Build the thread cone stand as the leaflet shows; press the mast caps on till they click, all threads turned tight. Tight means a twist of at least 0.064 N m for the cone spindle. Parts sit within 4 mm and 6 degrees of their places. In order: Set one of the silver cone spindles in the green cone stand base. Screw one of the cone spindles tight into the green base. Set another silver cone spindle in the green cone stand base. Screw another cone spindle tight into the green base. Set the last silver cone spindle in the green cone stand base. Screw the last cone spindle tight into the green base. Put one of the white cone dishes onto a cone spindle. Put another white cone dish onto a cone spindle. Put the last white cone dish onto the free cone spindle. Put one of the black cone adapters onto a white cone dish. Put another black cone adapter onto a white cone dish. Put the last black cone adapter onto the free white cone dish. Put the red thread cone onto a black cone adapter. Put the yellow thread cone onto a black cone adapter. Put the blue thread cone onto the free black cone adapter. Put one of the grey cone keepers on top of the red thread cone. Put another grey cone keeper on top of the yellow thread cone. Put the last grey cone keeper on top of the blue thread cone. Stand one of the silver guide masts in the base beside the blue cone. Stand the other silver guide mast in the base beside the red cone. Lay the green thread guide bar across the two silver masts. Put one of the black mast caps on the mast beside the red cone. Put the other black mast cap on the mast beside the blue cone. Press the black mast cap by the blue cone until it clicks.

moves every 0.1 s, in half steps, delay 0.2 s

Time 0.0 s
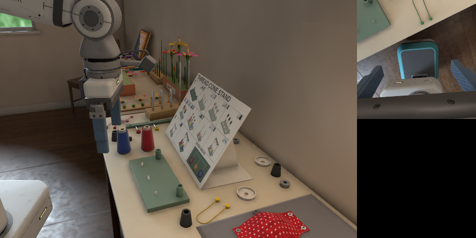C524 R465568379500600500500500400110e373498382

hold
B500500502
B500500507
B500500514
B500500525
R499500502 B500500535
B500500545
B501500554
B501500562
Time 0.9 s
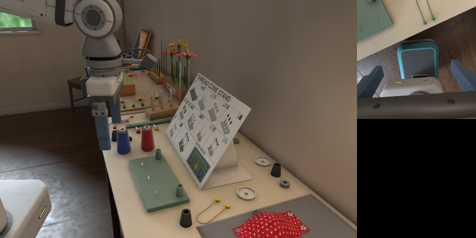C524 R465568383500600500505500400110e373498383

R502500501 B500501572
B500501581
R499500501 B500501588
R499500501 B501502596
B500501602
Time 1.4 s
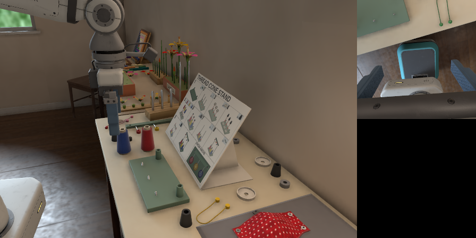C524 R463567400500600500521500402110e373498385

R499498498 B501503608
R500500503500498500500 B501503612
B500502616
B500503621
B502506623
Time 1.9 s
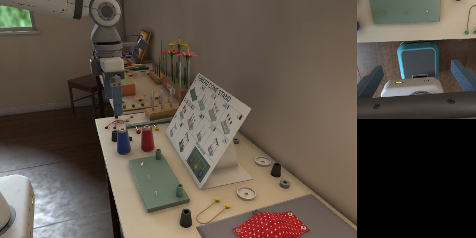C524 R455568427500600500546500411110e372498388

B499503623
B499504624
B501508618
B500506615
B498504613
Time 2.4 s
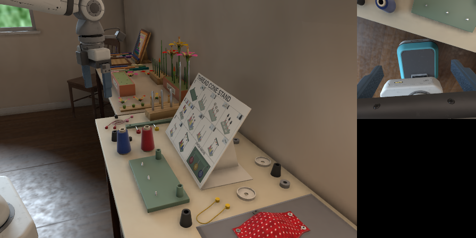C524 R435567457500600500573500432110e369498393

B501509609
B500507607
B500506607
B504511600
B501507590
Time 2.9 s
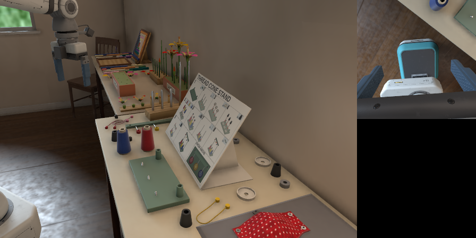C524 R410567474500600500591500458110e365498395

B500506588
B503510580
B500507575
R510498493 B499506572
B500509564
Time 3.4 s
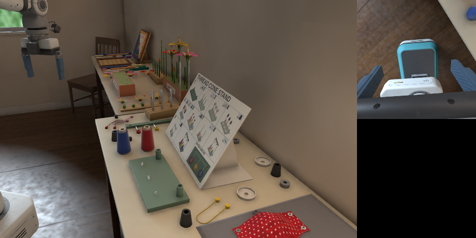C524 R382568488500600499598499483110e363498397

B499508558
B498508552
B499510543
B498509534
R504500498500502500500 B498509526
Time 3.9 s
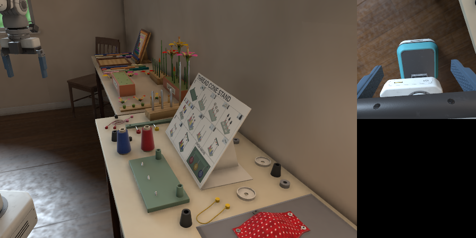C524 R366567489500600500600500499110e361498398

B498510517
R500500503 B501510509
B511510505
B524510500
B534508488
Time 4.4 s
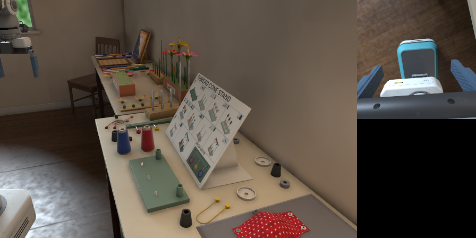C524 R360567491500600500600500504110e359498400

B540506482
B542505482
B540505482
B534504482
B524504482
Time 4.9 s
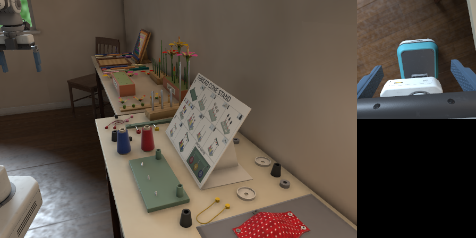C524 R356567511500600500600500507110e358498421

B512504481
B503504479
B500503477
B502503472
B504503463
